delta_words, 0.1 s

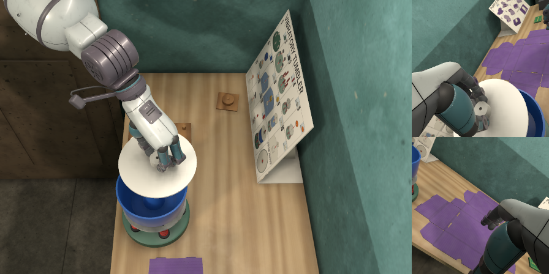R -202 892 93, 0 100 -1, 100 0 8, 119, tips 21 -14 152, 30 130 154, 6 130 154. L -81 814 487, 1 100 2, -79 0 61, 24, tips 21 -36 153, 35 -80 155, 9 -80 154. Base. Camera 1098, 3 83 55, 100 -3 0

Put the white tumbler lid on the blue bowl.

R right 0t500500500i500500500m500500500 L left 16 down 2 near 18 tipaway 0 close 15t503478493i498513496m500509497 B500500500
